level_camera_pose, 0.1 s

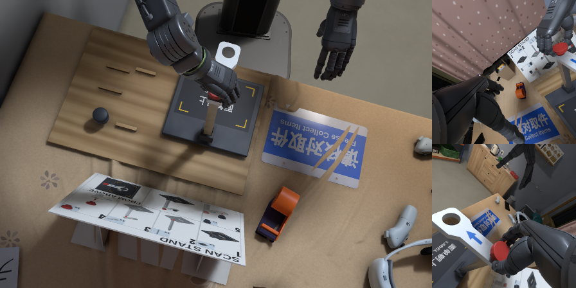R 79 831 386, -1 100 0, 98 1 -21, 34, tips 11 15 105, 18 61 106, 3 60 106, -11 60 103, -23 61 92. L 287 766 447, 0 100 0, 8 0 100, 81, tips 13 10 103, 18 -89 104, 3 -90 105, -11 -90 102, -24 -88 86. Base. Camera 1164, 9 95 30, 100 -9 0
R520708347499600500598501479034t500500500i500500500m500500500r500500500l500500500 L572692362500600500508500600081t500500500i500500500m500500500r500500500l500500500 B500500500

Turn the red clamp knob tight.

R520708347499600500575501433019t501505499i499495499m500499499r500494500l500495500
